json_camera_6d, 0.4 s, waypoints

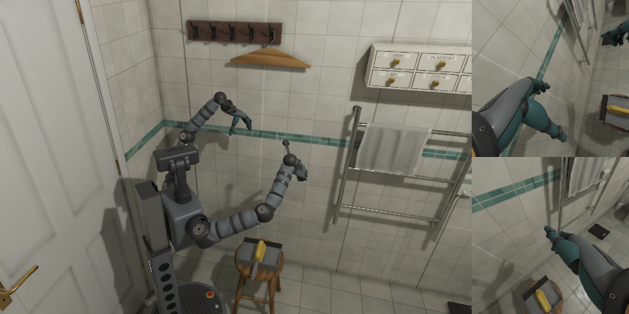R 270 83 1555, -31 43 85, 93 -3 35, 0, tips 64 96 80, 23 80 105, 5 84 111, -13 79 106, -32 68 91. L 24 -137 1625, 1 85 52, -87 27 -42, 96, tips 15 12 123, 21 -106 124, 4 -106 125, -13 -107 122, -28 -104 102. Camera 1939, -1 -85 -52
{"right": {"position": [0.270, 0.083, 1.555], "rotation": [-0.175, -0.904, 0.389, 0.935, -0.029, 0.354], "gripper": 0.000, "thumb": [0.064, 0.096, 0.080], "index": [0.023, 0.080, 0.105], "middle": [0.005, 0.084, 0.111], "ring": [-0.013, 0.079, 0.106], "little": [-0.032, 0.068, 0.091]}, "left": {"position": [0.024, -0.137, 1.625], "rotation": [0.500, 0.449, -0.740, -0.866, 0.266, -0.423], "gripper": 0.096, "thumb": [0.015, 0.012, 0.123], "index": [0.021, -0.106, 0.124], "middle": [0.004, -0.106, 0.125], "ring": [-0.013, -0.107, 0.122], "little": [-0.028, -0.104, 0.102]}}

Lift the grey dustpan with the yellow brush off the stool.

{"right": {"position": [0.246, 0.068, 1.603], "rotation": [0.255, -0.962, 0.102, 0.844, 0.272, 0.461], "gripper": 0.000, "thumb": [0.064, 0.096, 0.080], "index": [0.023, 0.080, 0.105], "middle": [0.005, 0.084, 0.111], "ring": [-0.013, 0.078, 0.106], "little": [-0.032, 0.069, 0.092]}, "left": {"position": [0.024, -0.137, 1.625], "rotation": [0.500, 0.449, -0.740, -0.866, 0.267, -0.423], "gripper": 0.096, "thumb": [0.015, 0.012, 0.123], "index": [0.021, -0.106, 0.124], "middle": [0.004, -0.106, 0.125], "ring": [-0.013, -0.107, 0.122], "little": [-0.028, -0.104, 0.102]}}
